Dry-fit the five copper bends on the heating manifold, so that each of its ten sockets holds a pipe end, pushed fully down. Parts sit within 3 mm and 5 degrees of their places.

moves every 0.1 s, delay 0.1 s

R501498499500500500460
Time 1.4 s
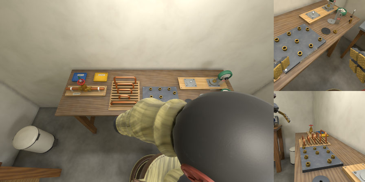C557 R529666321563561548570483430132e525533253

R498499501500501500460
R493501504500501500460
R488502508500505501500
R486502510499510502500
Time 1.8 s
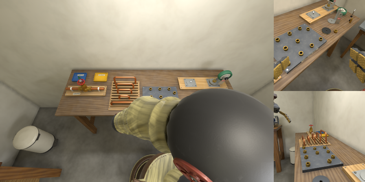C557 R527666323564562546568483429131e523534254

R486502510498514504460
R488502508497516505460
R491501506497517506460
R492501504498517507460
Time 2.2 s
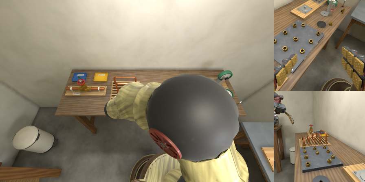C557 R521668327569568527550484415095e518537263

R493501503498517508460
R493501503498516509460
R493500504499516509460
R494500503499516509465
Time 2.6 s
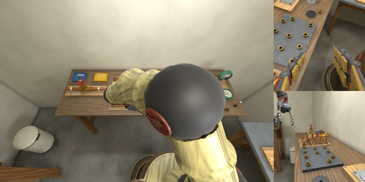C557 R517669330564576508529486405058e518538269

R494501502500516509500
R494501503500516509500
R493500503501517509500
R493500503502517510500
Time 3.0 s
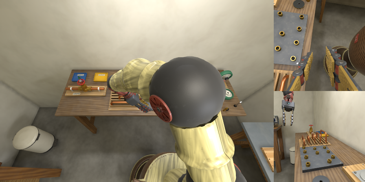C557 R514670331555583495509488401032e520539272

R494500503502516509500
R494500503502516509500
R493501503503516508500
R493501503504517508500
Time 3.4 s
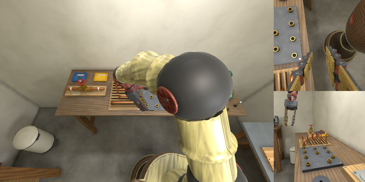C557 R510671333539591485483491402032e524539275

R493500503504517507500
R494500504504517507500
R493500504504517506500
R493500504504517505500
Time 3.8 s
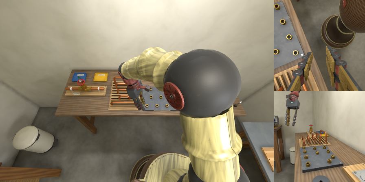C557 R507672335525595482459494409032e527538276

R493500504504518505500
R493500504504518504500
R493500504503518503500
R493501504502518502500
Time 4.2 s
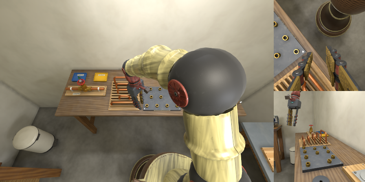C557 R504672338515597481436495423032e528538276

R493501504502518502500
R493500505502519501500
R493500504501519500500
R493501504500518500500
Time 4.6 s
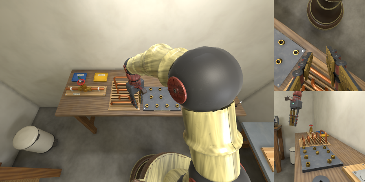C557 R501673340509598480419496441032e529539278

R493501504499518500500
R494500504499519500500
R493500504498519500500
R493501504497518500500
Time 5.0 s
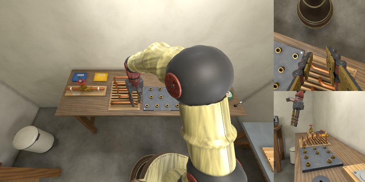C557 R497674342502597476405495469032e528542282

R493501504497518500500
R493500504497518501500
R494500503496518501500
R494500504496518501500
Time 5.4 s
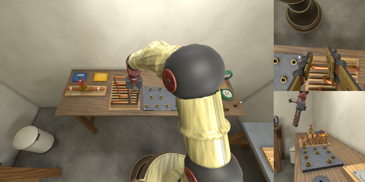C557 R494675344496596472400494493032e528544285

R493502504495518502500
R493502503495518503500
R493501504495518503500
R493501503495518503500
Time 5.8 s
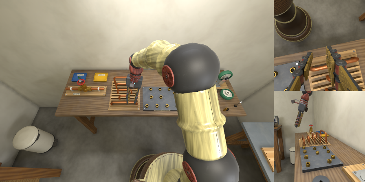C557 R491676347485593467402492520032e529546290

R493501503495518503500
R493501503495517504500
R494501504495517505500
R494502504495518505500
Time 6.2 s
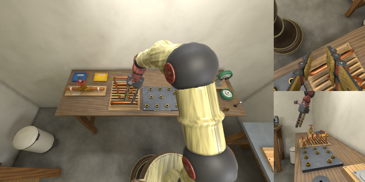C557 R487678349472589465412490546032e531548293

R493502504496518505500
R494502503496517505500
R494501503496517506500
R494502503497518506500
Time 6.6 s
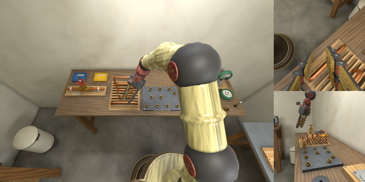C557 R484679351457584469428488568032e534550296

R494503504498518506500
R494503504498517506500
R494503503498518507500
R494504504499518506500
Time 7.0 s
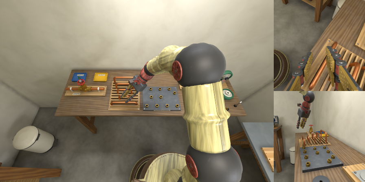C557 R481681353440578481453485587032e537550296

R495505503499518506500
R495507503499518506500
R496509502500518505500
R498511501501518504500
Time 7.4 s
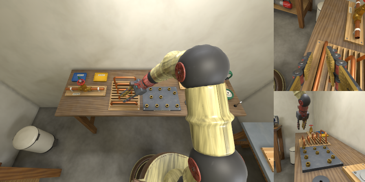C557 R478685355432573495475484596032e538551295

R499515500501517503500
R500519500501516503500
R501519500501512502500
R502516499500506500500
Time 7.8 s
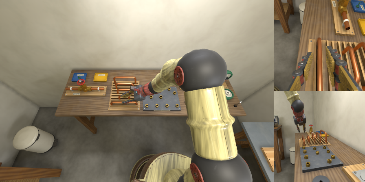C557 R478692356429570512500483598032e538553295

R501509499
hold
hold
hold
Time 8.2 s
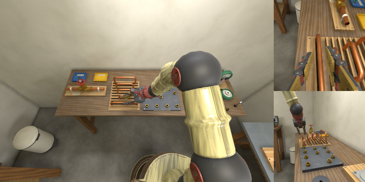C557 R478696356430570514503483598032e537556296

hold
hold
R501497498
R501497497
hold
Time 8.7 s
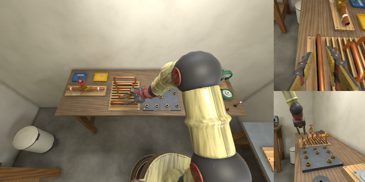C557 R478696356430570514503483598032e537556296

hold
hold
R499501501
R496505502500499501500
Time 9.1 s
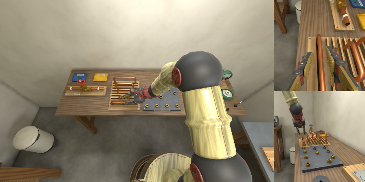C557 R478696356430570514503483598032e537556296

R495513504500498501500
R496519505501498500500
R498520504
R500516502
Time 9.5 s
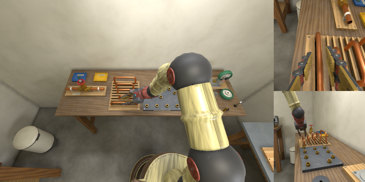C557 R476703358429570513500483598032e536561300

R501511501
R502506500
R501503499500500500500
hold
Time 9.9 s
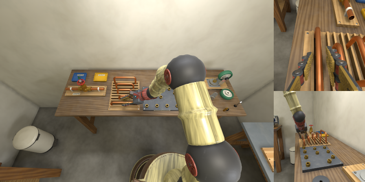C557 R476708359429570513500482598032e535565304

hold
R501498499500500500468
hold
R501498499
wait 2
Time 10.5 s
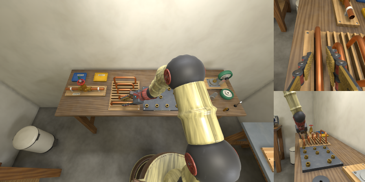C557 R476708359429570513500483598028e535566304

hold
hold
hold
hold
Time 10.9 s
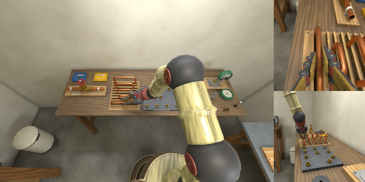C557 R476708359429570513500483598014e535566304

hold
R501497499
R501492499
R501485499
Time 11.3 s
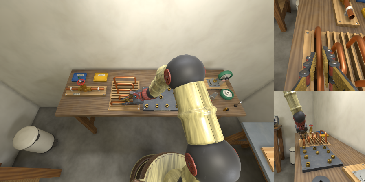C557 R476708359429570513500483598013e535565304

R500474498
R503464498500501500500
R516461502500504500500
R531466504500507501500
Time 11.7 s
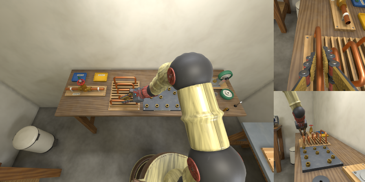C558 R477698359430570513501482598013e536558298

R543475507500511501500
R550484509500514500500
R552490509500516500500
R552493508500516500500
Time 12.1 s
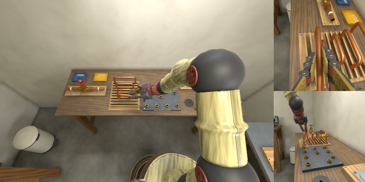C557 R493688363432569524517482597013e545550291

R552495508500517499500
R553496508500517499500
R553496509500517500500
R554497509500517500500
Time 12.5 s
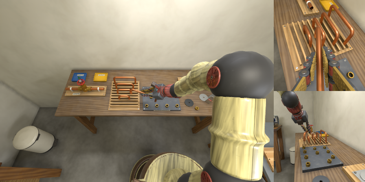C557 R516686367440569540540482590013e554547285

R554498508500518499500
R554499508500518499500
R553500508500517499500
R554501509500517500500
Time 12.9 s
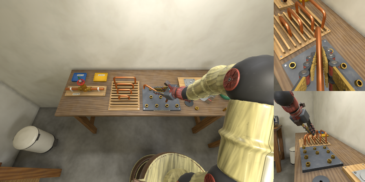C557 R541685371453569555564483575013e563547281

R553505509500515500500
R549510508500512499500
R533519505500509499500
R516525502
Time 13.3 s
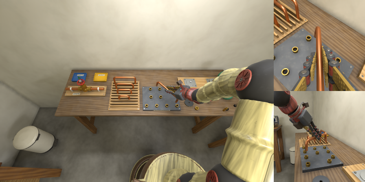C557 R562689375465569563577483561013e569551283

R505524499500502499500
R501515499
R500506498
R500501498
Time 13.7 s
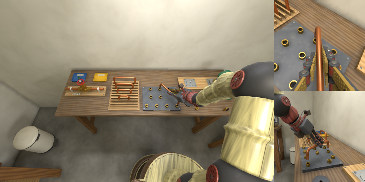C557 R564697375467570564579483559013e571555286

hold
hold
hold
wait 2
R500498499
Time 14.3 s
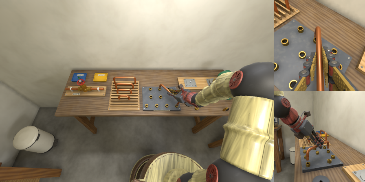C557 R564698375467570564579483559013e571556287

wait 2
R501498499
R501499499
R502503499502501500500
R503507499502501499500
R503507499
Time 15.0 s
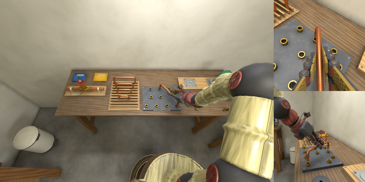C557 R565700376468569565579481558013e572558288

R501505500501500499500
R500505499
R500506498
R501506498
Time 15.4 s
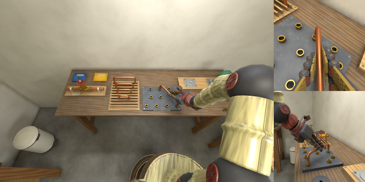C557 R565703376469569566579480558013e572560289

R501507499
R500507500
R500506499
hold
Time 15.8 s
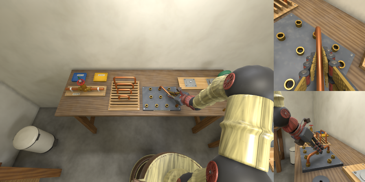C557 R565706376468569565579480559014e573562291

hold
R501501499500501501518
hold
hold
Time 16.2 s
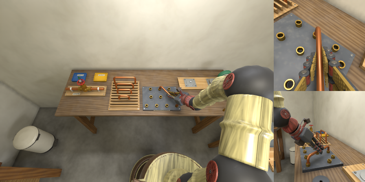C557 R565706376468569566579480559013e573563291

hold
hold
hold
hold
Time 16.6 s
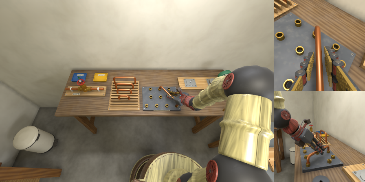C557 R565707376468569566579481558032e573563291

hold
R500497498
R500493498
R499487498
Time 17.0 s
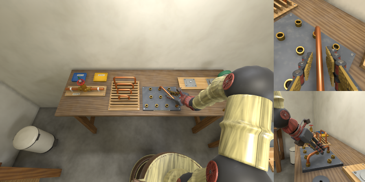C557 R565707376469569566579481558032e573563291

R499475498500499499500
R496466497500497499500
R481467497500494500500
R463476496500490500500
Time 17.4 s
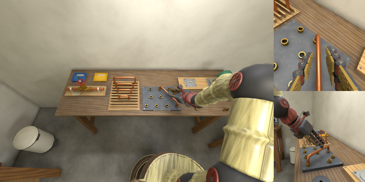C557 R563696375468569565577480560032e570556286

R452485496501486499500
R449491496501484499500
R448495496501482499500
R448497495501481499500
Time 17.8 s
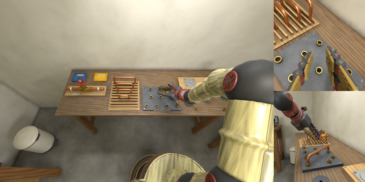C557 R543690374456569558563478574032e563551284

R449497495501481499500
R448498494501481500500
R448499494502482500500
R448499495502482500500
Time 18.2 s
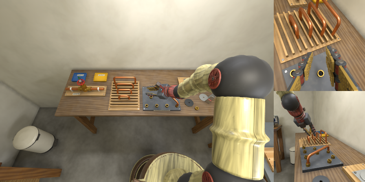C557 R520690372444570545540476588032e556551287

R448499495502481500500
R449499495501482500500
R449499495501483500500
R450500494502485500500
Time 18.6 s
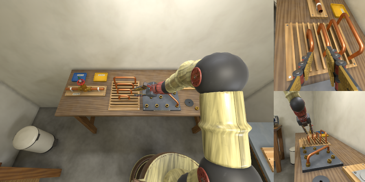C557 R498690370435570530516474595032e548553292

R455502495502489500500
R463502496501494501500
R478505497500497501500
R493508499
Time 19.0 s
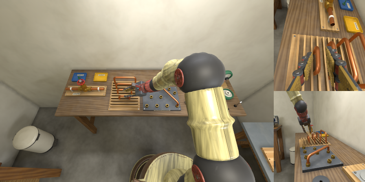C557 R480692369431569522502472596032e539556295

R501505500
hold
R501498499
hold
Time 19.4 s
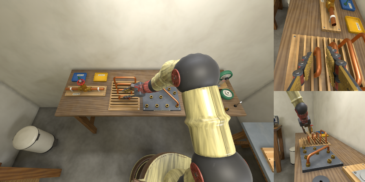C557 R479694369431569521502472596032e538558297

R500499499
R498501499
R495505500
R493513502500499500500
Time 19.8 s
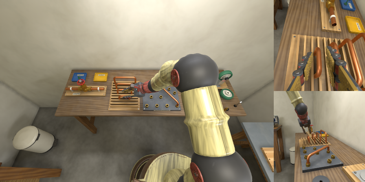C557 R478695369431569521502472596032e538559297

R494519503
R497519503500499500500
R499515503
R501510502
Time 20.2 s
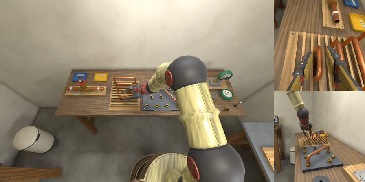C558 R476704371431569520500473596032e536566303

R501506501
R501502500
hold
hold
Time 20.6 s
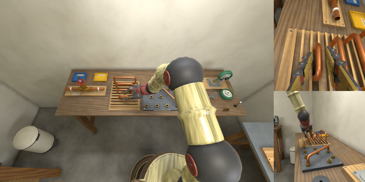C557 R476706372431569520500472596032e535568304

R501498499500500500468
Re496497511
Re496497510
hold
Re497500506
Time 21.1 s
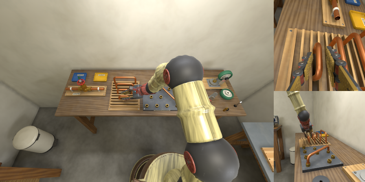C557 R476706372431569520500473596028e535567306

hold
hold
hold
hold
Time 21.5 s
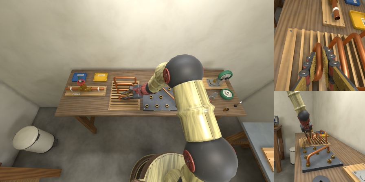C557 R476706372431569520500473596014e535567306

hold
R500498499
R500493499
R502486498
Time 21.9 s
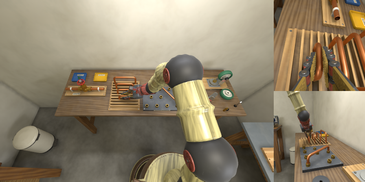C557 R476706372431569520500473596013e535567306

R508476497
R516471494
R531476489
R545485486500500500500
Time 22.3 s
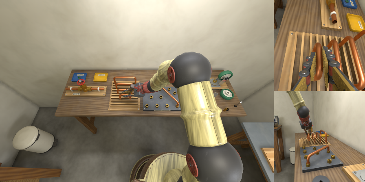C557 R481697370431569520500472596013e540559300

R552491485
R553494486
R552495485
R552496484
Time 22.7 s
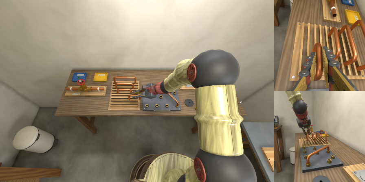C557 R499694366431569521501472596013e549556297

R552496484
R551498484
R545500486
R536502489
